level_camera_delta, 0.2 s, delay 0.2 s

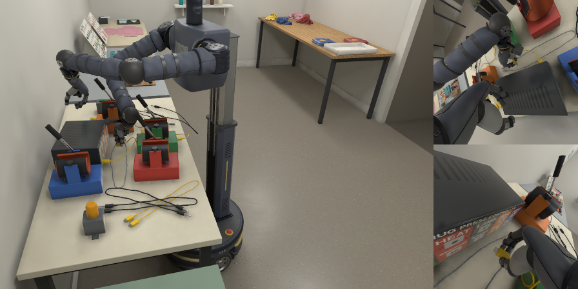R -454 859 1396, -9 99 -6, -57 0 82, 12, tips 12 34 123, 23 62 125, 5 61 125, -10 43 56, -22 42 51. L -611 613 1311, -58 82 0, -67 -47 -57, 28, tips 15 -25 124, 24 -69 126, 6 -68 125, -10 -40 66, -22 -39 60. Base. Camera 1711, 2 52 85, 100 -4 0

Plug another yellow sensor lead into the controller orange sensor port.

R475500516499528501488t504528488i498485494m500486493r500500501l500500500 L500500500500500500499t500500500i500500500r500500500l500500500 B500500500
